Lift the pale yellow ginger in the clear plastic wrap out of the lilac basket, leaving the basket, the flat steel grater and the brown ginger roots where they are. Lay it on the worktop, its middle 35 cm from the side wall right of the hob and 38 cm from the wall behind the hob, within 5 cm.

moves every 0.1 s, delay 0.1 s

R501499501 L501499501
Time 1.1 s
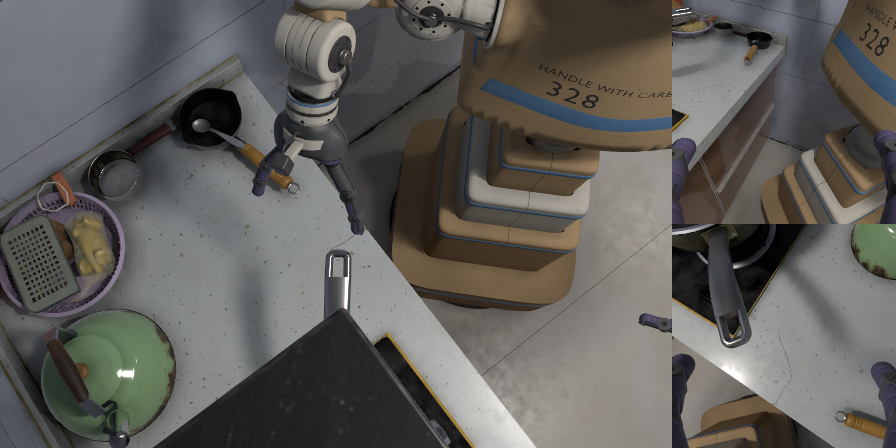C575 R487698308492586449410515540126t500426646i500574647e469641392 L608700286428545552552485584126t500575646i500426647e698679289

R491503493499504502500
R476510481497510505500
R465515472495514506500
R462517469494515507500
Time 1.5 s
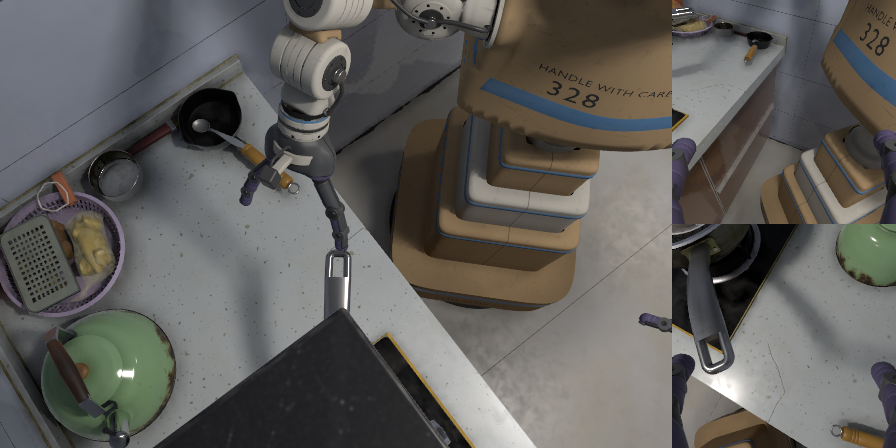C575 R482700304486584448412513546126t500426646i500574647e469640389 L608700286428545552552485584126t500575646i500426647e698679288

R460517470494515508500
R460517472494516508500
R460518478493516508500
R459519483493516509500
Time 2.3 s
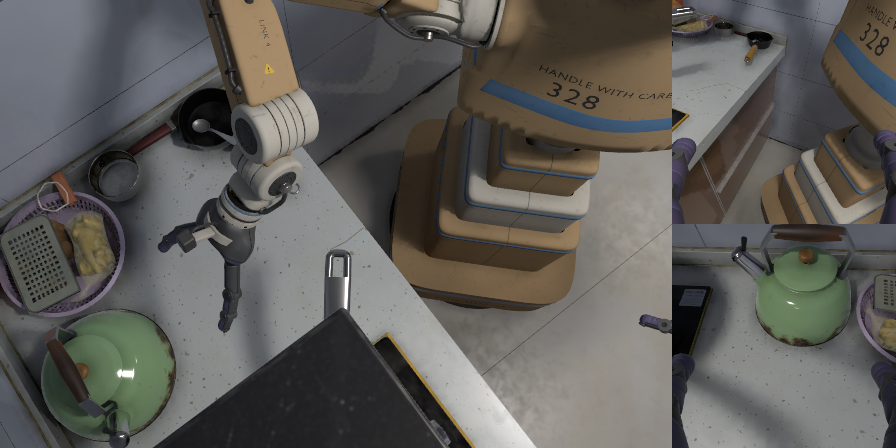C575 R444718286449571451437508577126t500426646i500574647e467643366 L608700286428545552552485584126t500575646i500426647e698679289

R457523520497507504500
R459523524497506504500
R460524527497506503500
R461523526497506503500
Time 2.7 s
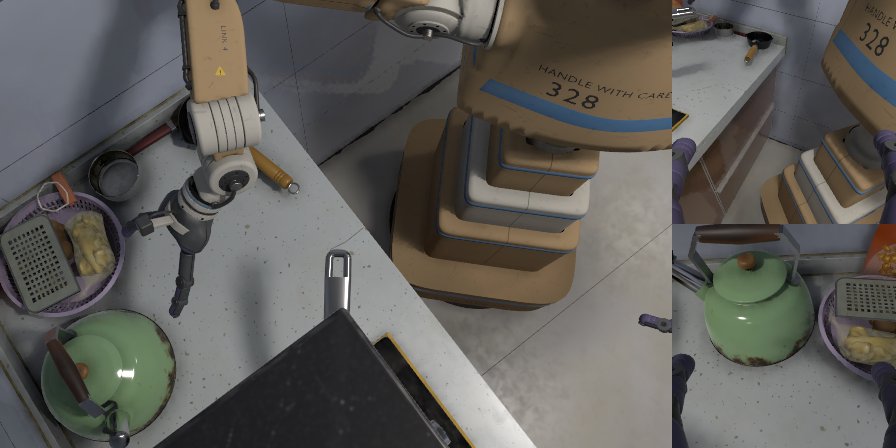C575 R426729294442566454444508582126t500426646i500574647e460656375 L607700286428545552552485584126t500575646i500426647e698679289

R461523527498506504500
R460524527498506504500
R460523527498505503500
R461523526498505503500
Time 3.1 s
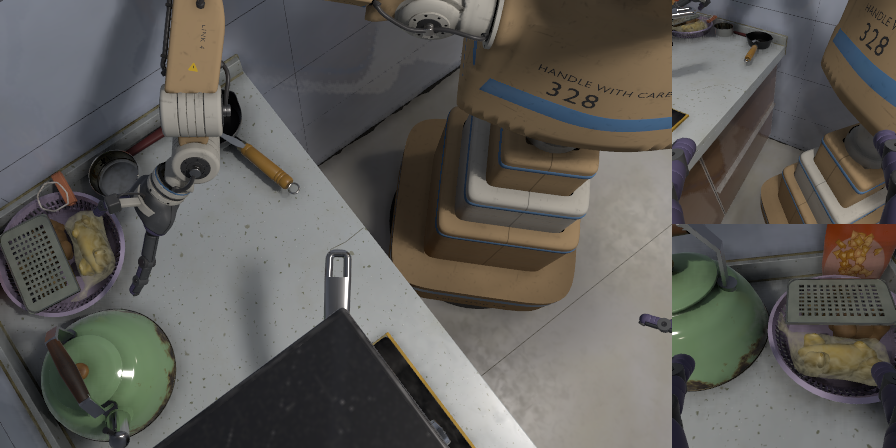C575 R409739304435563457451508587126t500426646i500574647e459662381 L608700286428545552552485584126t500575646i500426647e698679289

R470517521498504503500
R487507510
hold
R502497501
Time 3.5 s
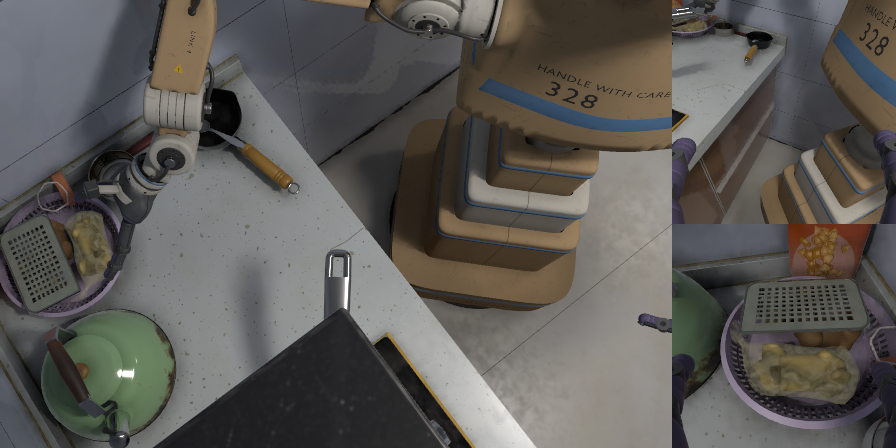C575 R398745310432560459454509589126t500426646i500574647e458664381 L607700286428545552552485584126t500575646i500426647e698679289

hold
R496505501
R489515500
R487520500
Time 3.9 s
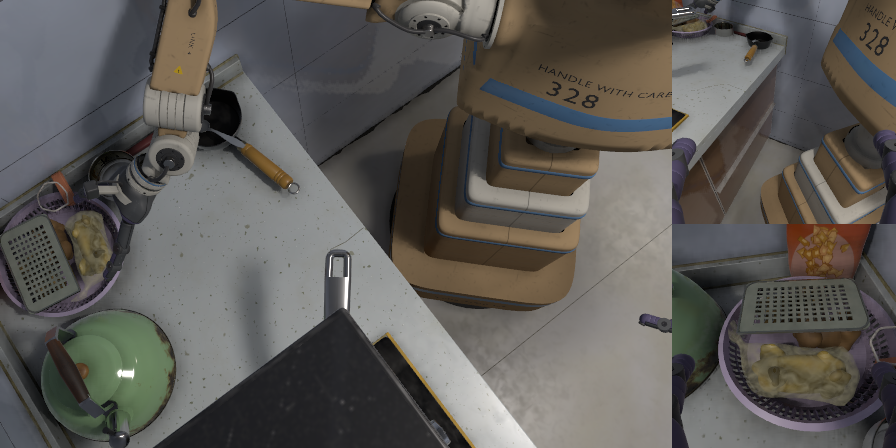C575 R397747310432560459454509589126t500426646i500574647e458665381 L608700286428545552552485584126t500575646i500426647e698679289

R489520501
R492516501
R495513501
R497513501
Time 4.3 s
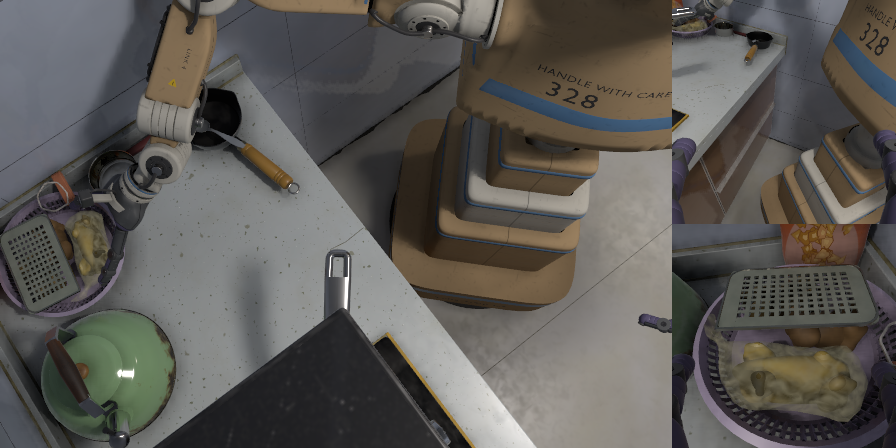C575 R392756310432560459455509589126t500426646i500574647e457676381 L607700286428545552552485584126t500575646i500426647e698679289

R497513501
R498509502
hold
hold
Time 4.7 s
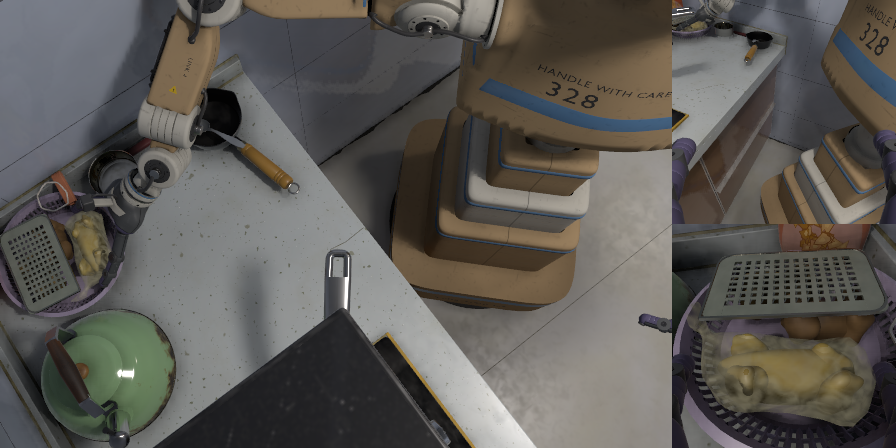C575 R390761310432560459454509589126t500426646i500574647e457683381 L607700286428545552552485584126t500575646i500426647e698679289

R502498501
hold
Rt500505500i500495500
hold
Rt500505500i500500501
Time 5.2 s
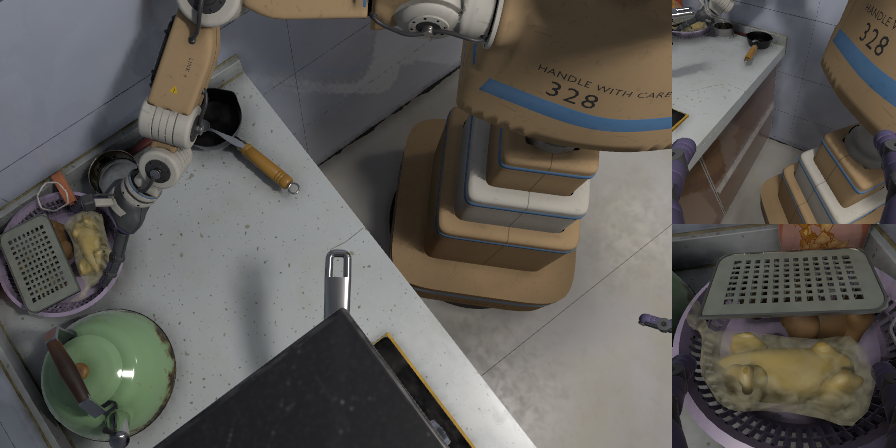C575 R391761310431560459454509589126t500428646i500572647e457683381 L607700286428545552552485584126t500575646i500426647e698679289

Rt500500501i500498501
Rt500505502i500488503
Rt500511503i500479504
R501496501t500515503i500477504
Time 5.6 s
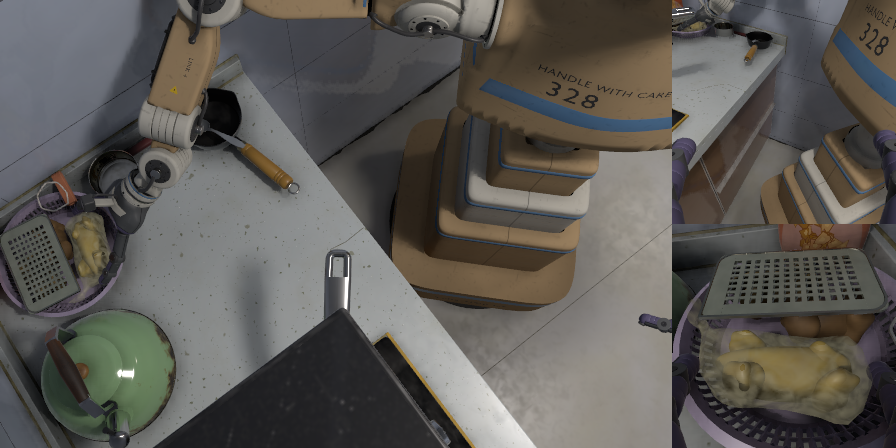C575 R391761310431560459455509589123t500430647i500570647e457683381 L607700286428545553552485584126t500575646i500426647e698679289

R503490501
R506484502t500515503
R507482503i500478504
R508482503
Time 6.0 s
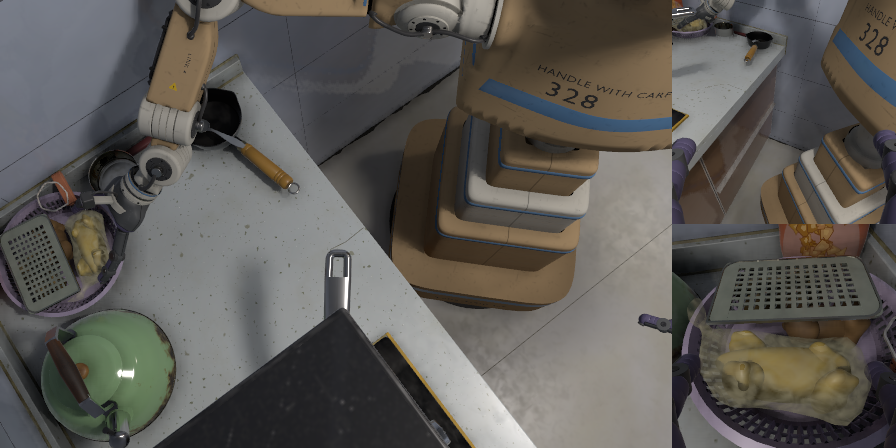C575 R392757310431560459454509589121t500431647i500569647e456679381 L607700286428545553552485584126t500575646i500426647e698679289

R510481503
R513478504
R516476506
R517477508
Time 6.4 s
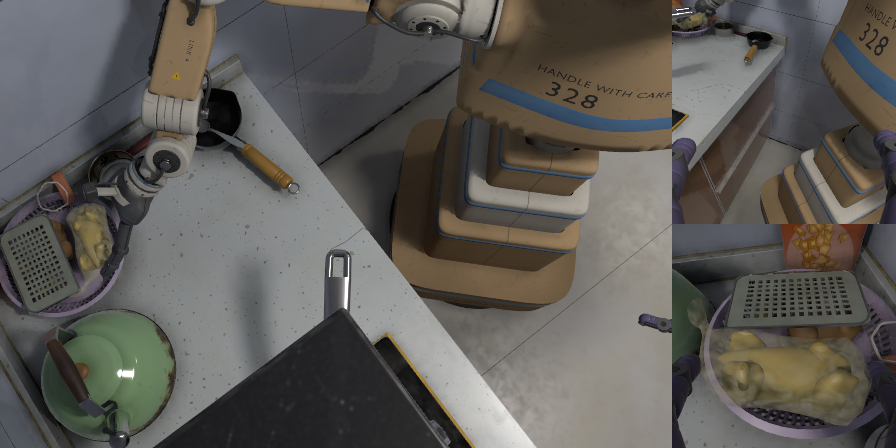C575 R396750311431560459455509589121t500431647i500569647e457669381 L607700286428545553552485584126t500575646i500426647e698679289

R511485506500501500500
R505493502
hold
hold
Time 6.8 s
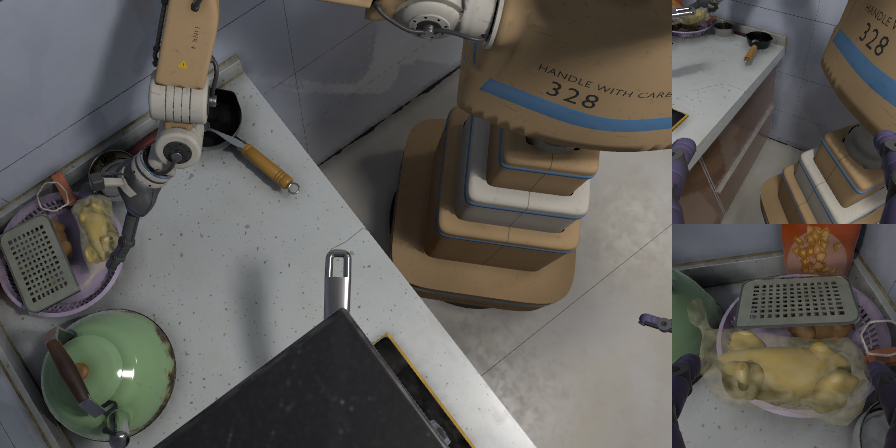C575 R400745313431560459455509589121t500431647i500569647e459661381 L607700286428545553552485584126t500575646i500426647e698679289

hold
hold
R502497502
R502496502
R502496501
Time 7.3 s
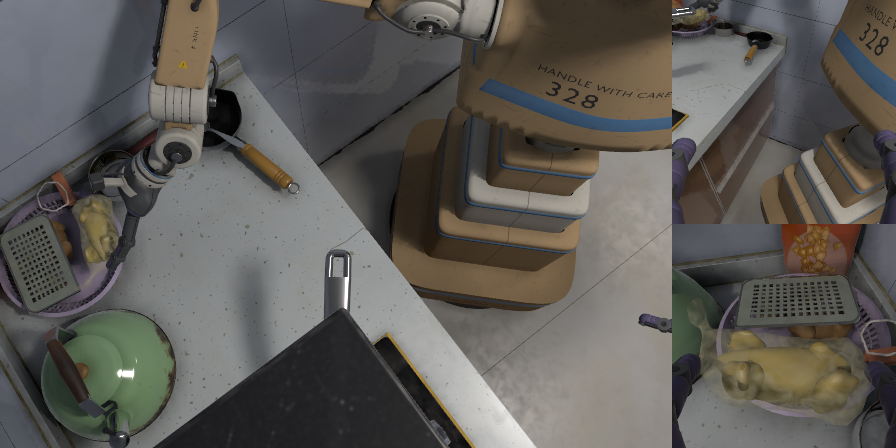C575 R400745313431560459455509589121t500431647i500569647e459661381 L607700286428545553552485584126t500575646i500426647e698679289

hold
hold
R505498500
R522500495499499502500
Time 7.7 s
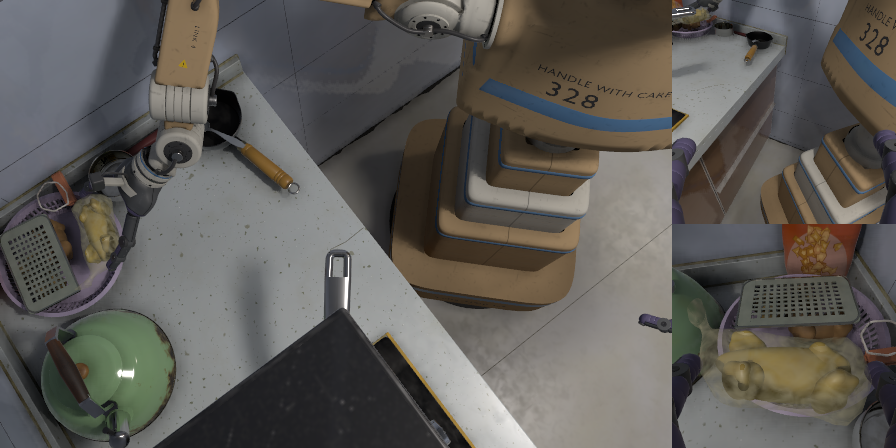C575 R400745313431560459455509589121t500431647i500569647e459661381 L607700286428545552552485584126t500575646i500426647e698679289

R540502489499498504500
R550503485498498505500
R550504484498498505500
R551504484498498505500
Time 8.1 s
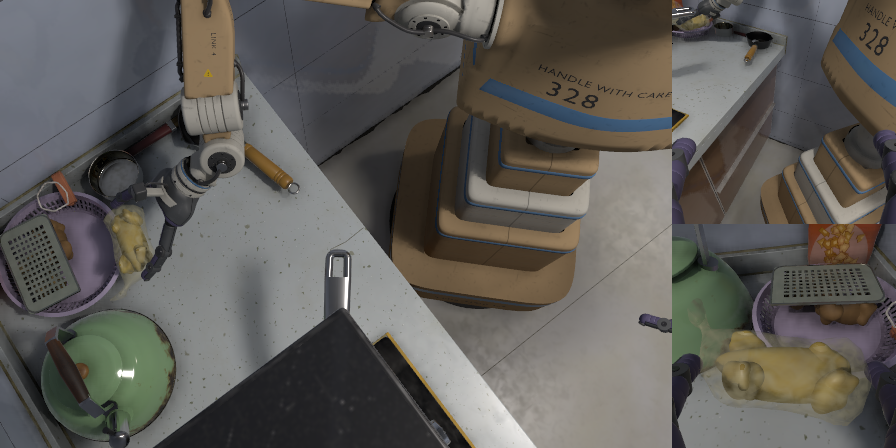C575 R416746308429555457453508588121t500431647i500569647e458663381 L608700286428545553552485584126t500575646i500426647e698679289

R552504485498498505500
R552504485498498505500
R549504485498498504500
R545505486497499504500
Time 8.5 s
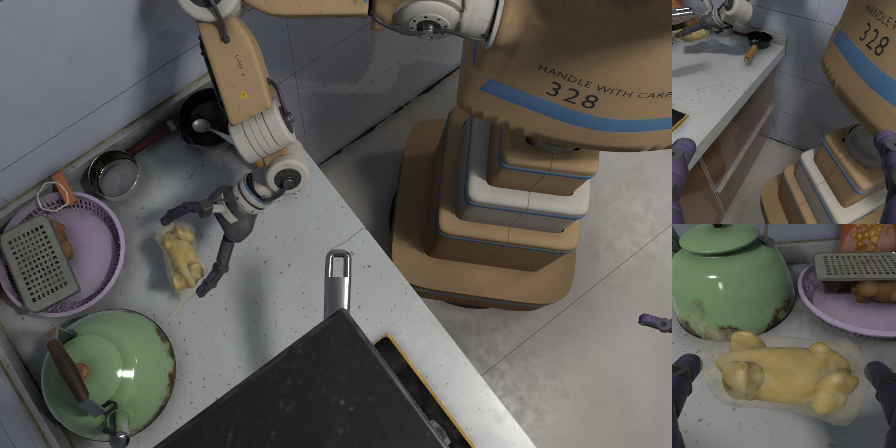C575 R437749302427550453450507586121t500431647i500569647e456682380 L607700286428545553552485584126t500575646i500426647e698679289

R540507488498499504500
R531513491499499503500
R520518494
R513520496
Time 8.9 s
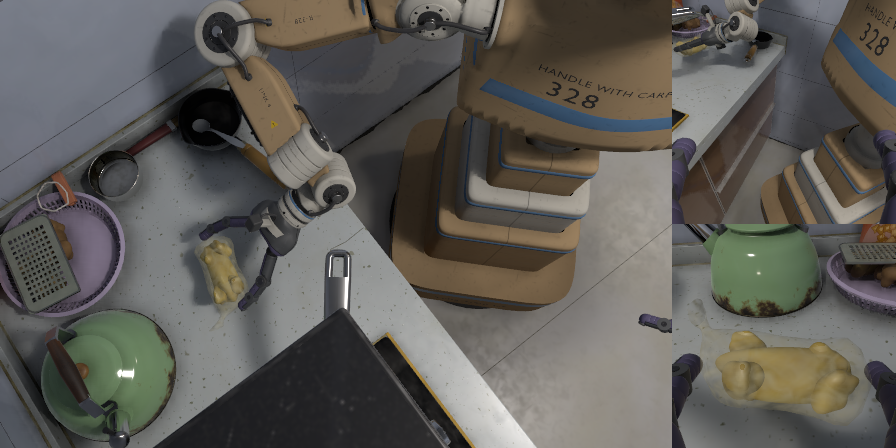C575 R452754297426545451448507585121t500431647i500569647e460702374 L608700286428545552552485584126t500575646i500426647e698679289

R508519498
R504515500500500500500
R501510501
R500505502
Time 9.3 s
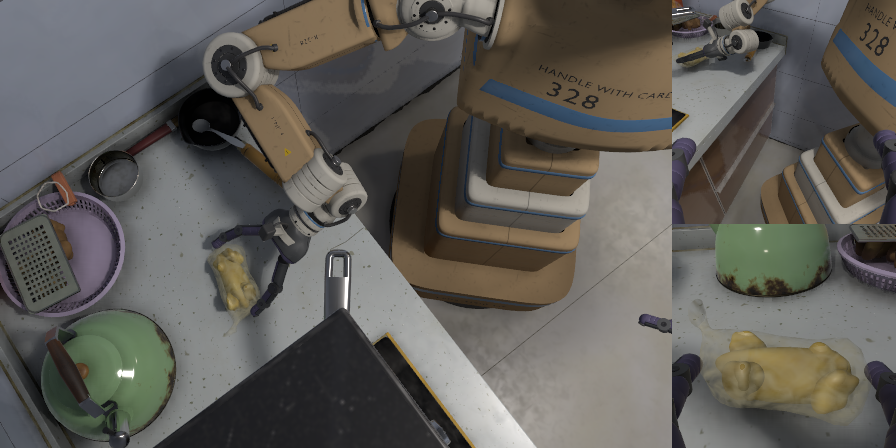C575 R455761296426545450448507585121t500431647i500569647e462707365 L607700286428545552552485584126t500575646i500426647e698679289

hold
hold
R501499501
hold
Rt500507502i500489503
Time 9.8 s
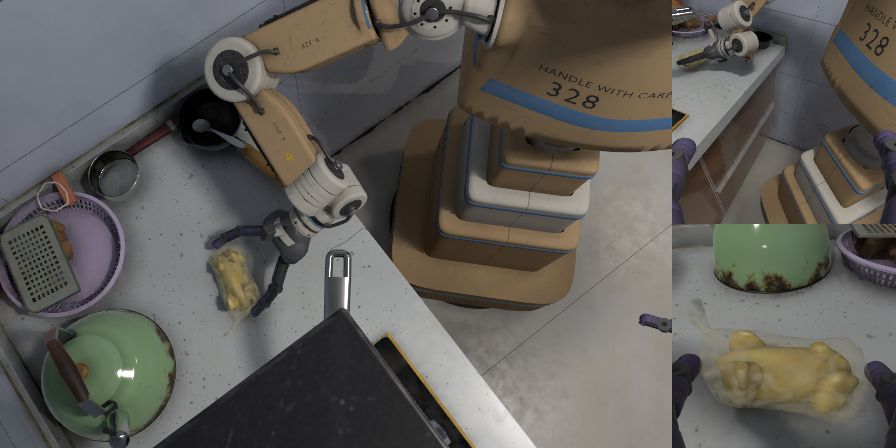C575 R454763296426545451448507585121t500431647i500569647e463707364 L608700286428545552552485584126t500575646i500426647e698679289

Rt500499500i500499500
Rt500498500i500502500
Rt500497500i500503500
hold
hold
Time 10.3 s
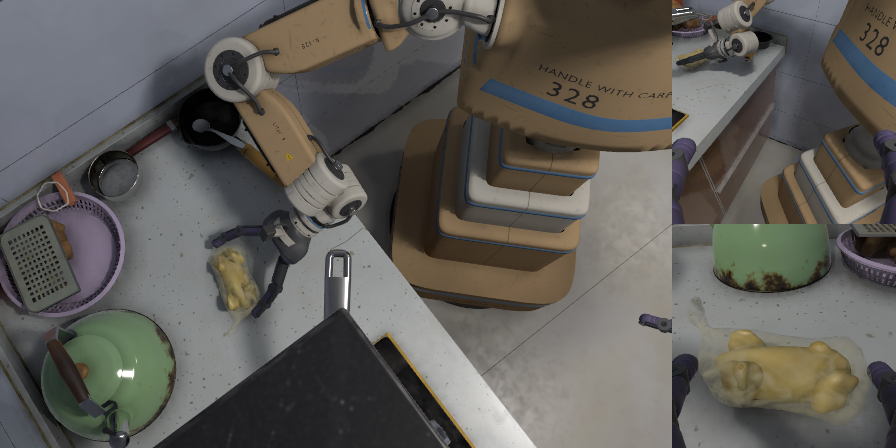C575 R454763296426545451448507585126t500428646i500571647e463707364 L608700286428545553552485584126t500575646i500426647e698679289

Rt500499500
Ri500501500
R502494502
R504485503
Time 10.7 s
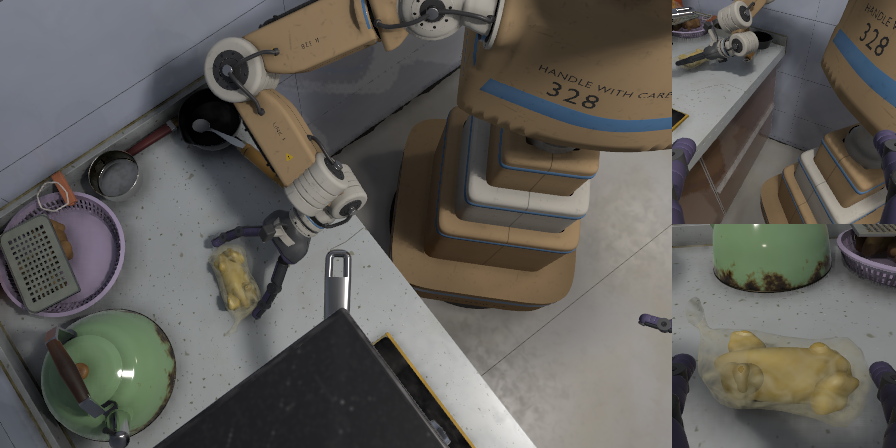C575 R454763296426545451448507585126t500426646i500573647e463707364 L607700286428545553552485584126t500575646i500426647e698679289

R506478503499500501500i500501500
R505474504498500502500
R504470503497500504500
R503464502496499507500
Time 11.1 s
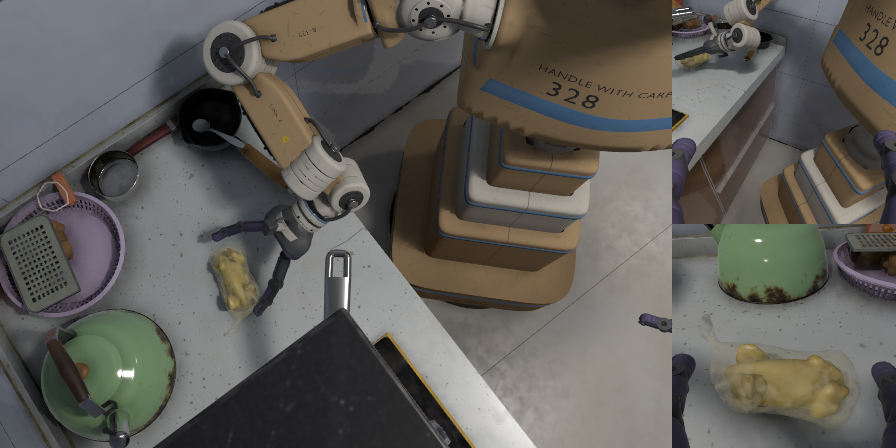C575 R456756297425544451448507585126t500426646i500574647e462707371 L608700286428545553552485584126t500575646i500426647e698679289

R503460501495499508500
R503455501494500509500
R502464502495500507500
R501480502497500504500
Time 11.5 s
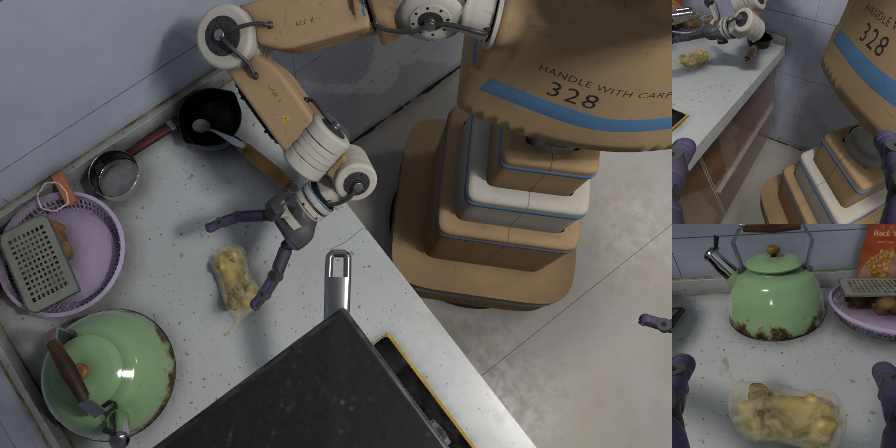C575 R457740297421533448447507585126t500426646i500574647e460703374 L607700286428545553552485584126t500575646i500426647e698679289

hold
hold
hold
hold
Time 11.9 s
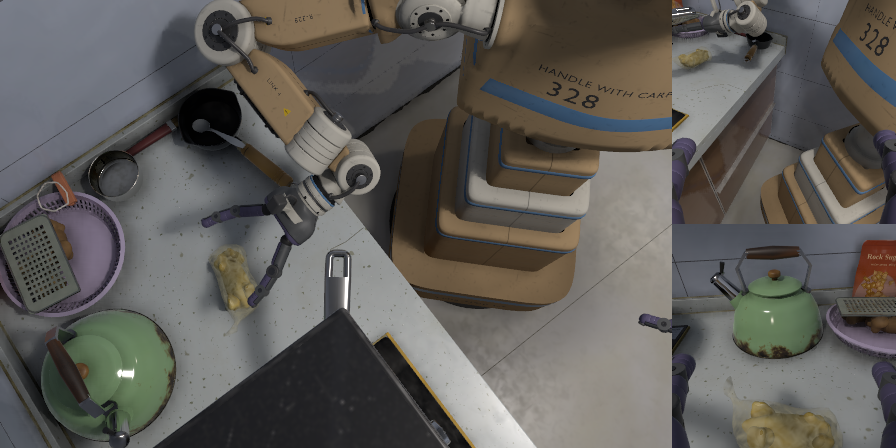C575 R457735297420529447447508584126t500426646i500574647e460702374 L607700286428545553552485584126t500575646i500426647e698679289

hold
hold
R500499501
hold
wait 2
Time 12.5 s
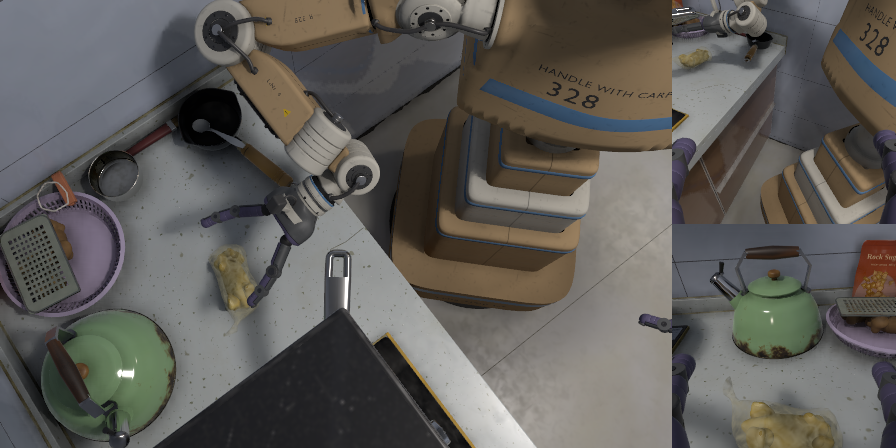C575 R456735298420529447447508584126t500426646i500574647e460702374 L608700286428545553552485584126t500575646i500426647e698679289

hold
hold
hold
hold
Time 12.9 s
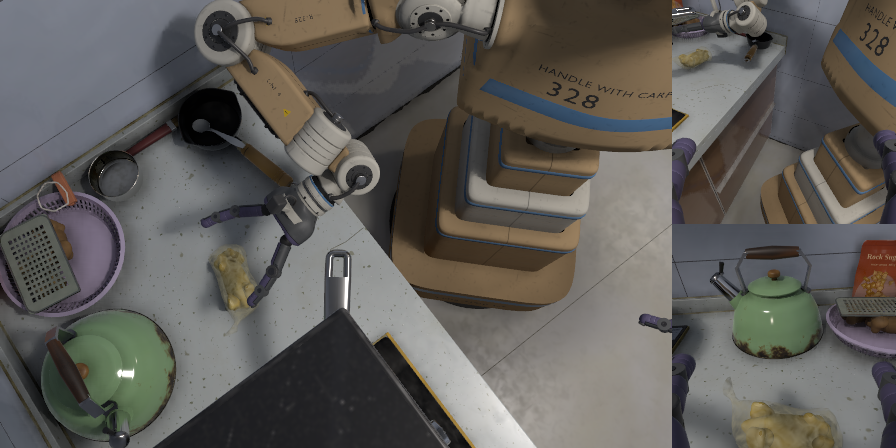C575 R456735298420529447447508584126t500426646i500574647e460702374 L608700286428545552552485584126t500575646i500426647e698679289

hold
hold
hold
hold
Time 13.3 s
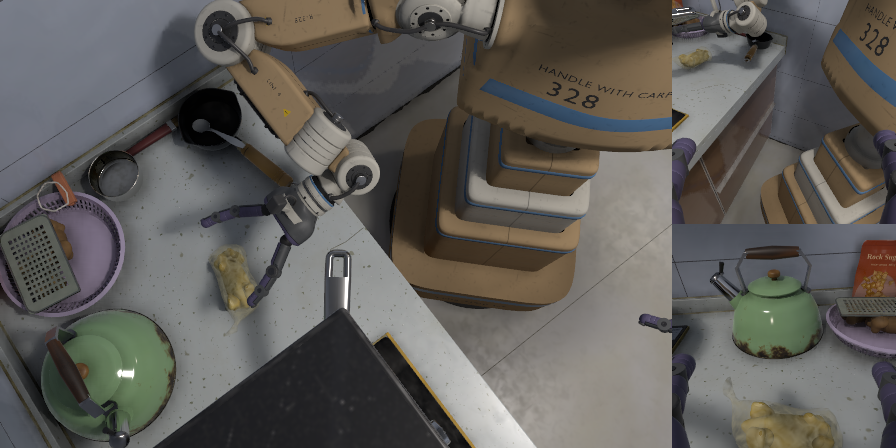C575 R456735298420529447447508584126t500426646i500574647e460702374 L608700286428545552552485584126t500575646i500426647e698679289

done
